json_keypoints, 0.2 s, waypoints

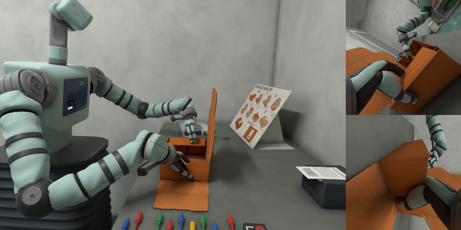R 541 -147 21, 64 0 -77, 14 98 12, 0, tips 12 34 103, 18 44 105, 3 46 104. L 548 61 67, 21 -35 -91, -3 93 -37, 62, tips 12 -3 106, 17 -78 106, 4 -78 105. Base. Camera 540 -848 368, -8 98 -20, 100 8 0
{"right": {"points": [464.6, -147.5, 113.8, 539.7, -157.0, 20.1, 542.5, -137.4, 22.5], "thumb": [11.7, 34.3, 102.9], "index": [18.4, 44.2, 104.5], "middle": [3.1, 46.0, 104.2]}, "left": {"points": [522.4, 103.7, 176.7, 546.4, 99.6, 52.2, 549.2, 23.0, 82.5], "thumb": [12.2, -3.2, 105.6], "index": [17.3, -78.0, 106.0], "middle": [3.7, -78.5, 104.9]}, "base": [0.0, 0.0, 0.000]}

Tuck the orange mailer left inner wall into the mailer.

{"right": {"points": [464.9, -147.5, 111.9, 540.3, -157.3, 18.5, 543.1, -137.2, 20.9], "thumb": [14.3, 48.6, 96.9], "index": [17.1, 35.1, 100.5], "middle": [3.4, 42.5, 102.3]}, "left": {"points": [515.6, 88.6, 171.0, 543.3, 99.2, 48.6, 546.2, 24.9, 66.8], "thumb": [13.2, -7.8, 105.6], "index": [17.2, -75.1, 106.0], "middle": [3.7, -77.2, 104.9]}}
